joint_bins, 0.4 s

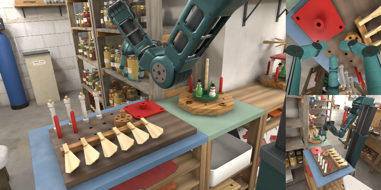R joints -20 29 103 -42 -111 -129, 514 85 991, 2 0 -100, -60 80 -1, 27, tips 0 -22 153, 19 11 153, -19 11 152. Torso joints 722. Base. Camera -216 317 1213, 88 -30 -36, -35 -94 -6

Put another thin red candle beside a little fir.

87 141 89 123 131 164 48 128 128 128 128 128 128 128 128 128 128 128 128 128
